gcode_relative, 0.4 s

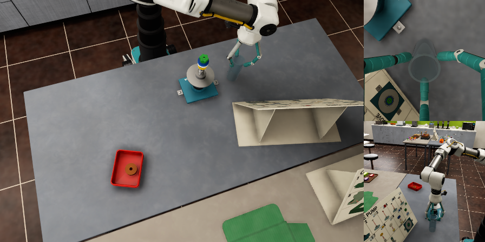R 499 185 935, 0 0 -100, -16 99 0, 48, tips 0 -30 199, 27 15 200, -26 15 200. Base. Camera 934 -310 1791, -32 19 -93, 43 90 4

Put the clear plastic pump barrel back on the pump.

G91 G1 X-0.5 Y0.3 Z6.9 A0.0 B0.0 C0.0 S29.6
M100 (thumb) 0.0 11.0 -3.8
M100 (index) -15.5 -8.4 -4.9
M100 (middle) 14.4 -8.3 -5.9
